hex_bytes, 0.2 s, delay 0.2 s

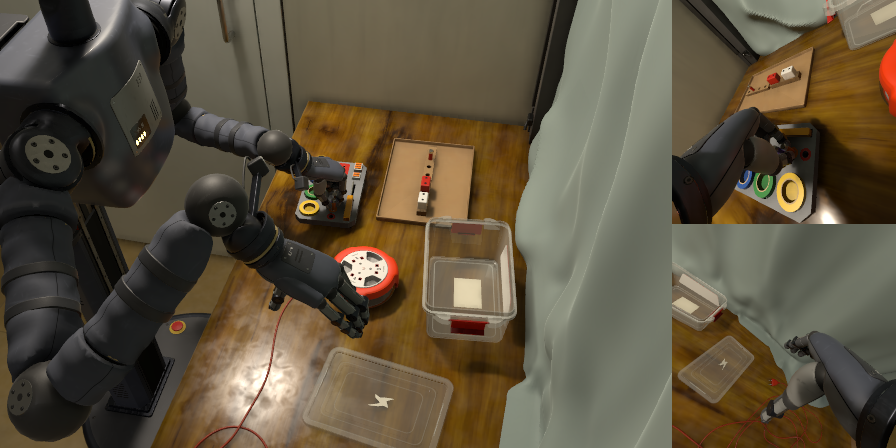R -52 740 561, 0 100 0, 98 0 -19, 96, tips 15 -12 123, 21 106 124, 4 106 125, -13 107 122, -28 104 102. L -45 1085 1127, 6 100 2, -92 6 -38, 0, tips 15 -37 124, 17 -56 126, 7 -45 63, -10 -43 56, -22 -42 51. Base. Camera 1123, -3 72 70, 100 4 0

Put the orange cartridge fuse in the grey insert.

80080080080080080000080080080080080080080080080080080080080080080080080080C800800800FFF800800800800800800800800800800800800800800800800800800
